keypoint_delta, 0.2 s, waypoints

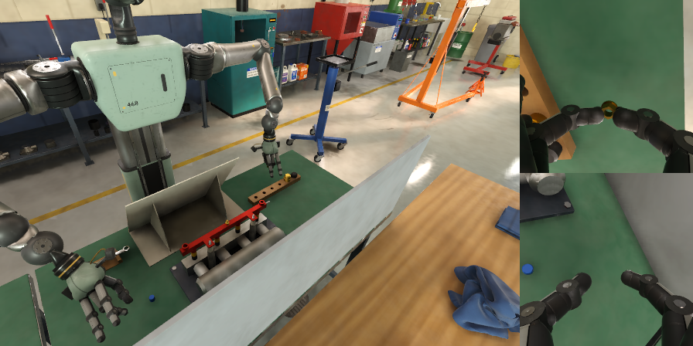R -311 691 318, 71 66 -23, 22 -52 -83, 30, tips 0 -25 144, 23 102 129, 0 23 146, -23 101 131. L 86 781 1059, 5 99 -12, -38 13 92, 7, tips 0 15 129, 23 -85 142, 0 -10 130, -23 -86 142. Base. Camera 833, 3 61 79, 100 -5 0

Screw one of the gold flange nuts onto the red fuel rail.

R500500499499503505501498497t500499500i500500500m500500500r500503497 L509462465502498495497500509t500491495i500505502m500512493r500504502 B500500500
